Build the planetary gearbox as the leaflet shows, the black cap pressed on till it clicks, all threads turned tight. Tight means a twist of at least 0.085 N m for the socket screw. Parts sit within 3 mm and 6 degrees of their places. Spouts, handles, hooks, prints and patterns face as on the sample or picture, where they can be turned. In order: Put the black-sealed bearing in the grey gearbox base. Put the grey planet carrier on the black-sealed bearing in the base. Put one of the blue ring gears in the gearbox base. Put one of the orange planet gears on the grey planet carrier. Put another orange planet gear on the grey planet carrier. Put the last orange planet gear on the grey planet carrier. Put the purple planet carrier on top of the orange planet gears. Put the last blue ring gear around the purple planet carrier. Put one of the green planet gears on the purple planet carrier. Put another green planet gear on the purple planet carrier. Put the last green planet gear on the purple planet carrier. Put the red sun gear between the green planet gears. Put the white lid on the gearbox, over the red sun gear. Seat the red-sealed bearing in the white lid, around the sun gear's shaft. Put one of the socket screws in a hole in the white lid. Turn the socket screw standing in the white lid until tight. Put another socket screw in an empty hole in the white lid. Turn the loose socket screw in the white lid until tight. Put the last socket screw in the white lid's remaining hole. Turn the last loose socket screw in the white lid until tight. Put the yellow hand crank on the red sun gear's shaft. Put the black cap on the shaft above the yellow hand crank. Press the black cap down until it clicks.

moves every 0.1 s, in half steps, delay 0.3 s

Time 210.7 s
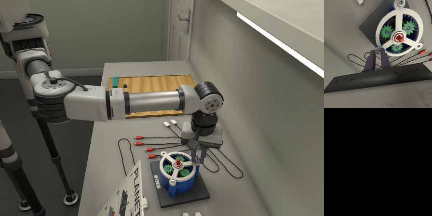C536 R530642373501600499400501510015e439580363

R500500500500384500500
R500500500500382500500
R500500500499382502500
R500500500499382502500
R500500500499384502500
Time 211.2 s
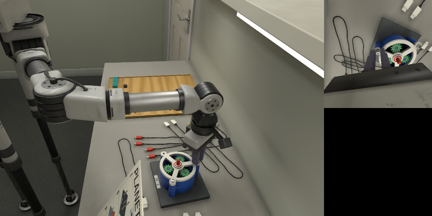C536 R530642373501600499441500419015e439580362

R500500500500384500500e496506498
R500500500500382500500
R500500500499382502500
R500498500499382502500
R500500500499384502500
